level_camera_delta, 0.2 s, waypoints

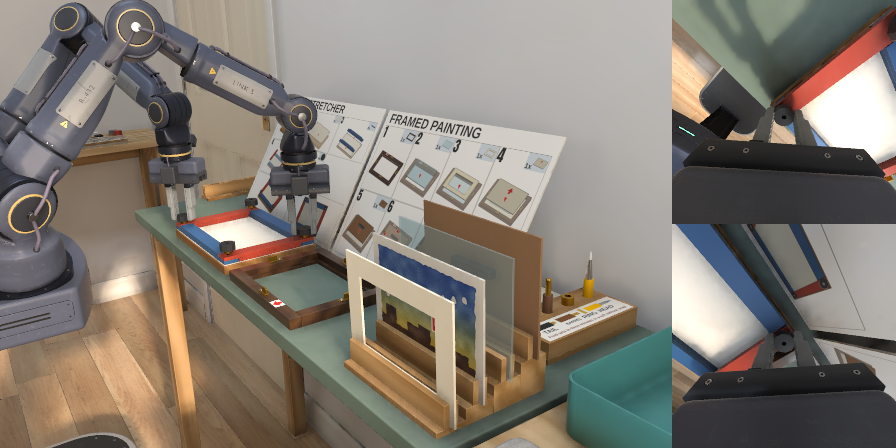R -83 388 1196, 0 100 0, 100 0 1, 27. L -350 385 1324, 0 100 0, 97 0 -25, 27. Base. Camera 440, -2 31 95, 100 5 0

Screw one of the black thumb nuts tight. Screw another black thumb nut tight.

R500500499500502500513 L500500500500500500513 B500500500
